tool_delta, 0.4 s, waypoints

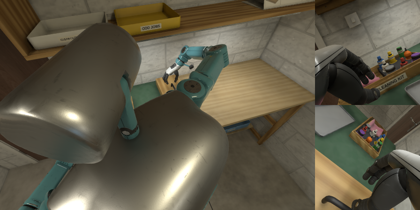R 62 653 801, -1 100 0, -98 -1 -21, 44, tips 15 18 125, 21 76 125, 4 77 125. L -401 710 441, 25 77 59, 19 56 -81, 20, tips 15 -30 124, 21 -64 125, 4 -65 125. Base. Camera 1609, -4 75 66, 100 6 0

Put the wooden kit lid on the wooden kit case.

R491477508500500494501t500500500i500500500m500500500 L499499499500500500501t500500500i500500500m500500500 B500500500
